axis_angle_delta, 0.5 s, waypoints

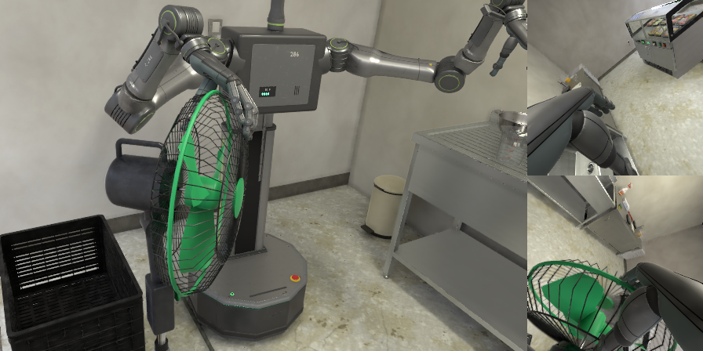R 702 -449 1246, 42 -29 -86, 55 84 -2, 114, tips 18 -13 147, 23 125 148, 3 125 149, -16 124 144, -33 115 127. L 687 497 1333, 0 0 -100, -100 0 0, 114, tips 18 13 147, 25 -124 148, 5 -124 149, -15 -125 145, -33 -123 122. Camera 1526 -751 1567, -80 41 -44, 42 90 8

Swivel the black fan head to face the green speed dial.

right position: -1.0 0.0 -1.9; rotation: 0.05 -0.01 1.00 10.0; gripper: 10.5; thumb: 0.1 4.9 0.4; index: 0.1 -2.9 0.5; middle: 0.2 -1.8 0.0; ring: 0.1 -0.7 0.2; little: 0.0 0.1 0.0
left position: 0.0 0.0 -0.1; rotation: 0.92 -0.16 0.35 0.1
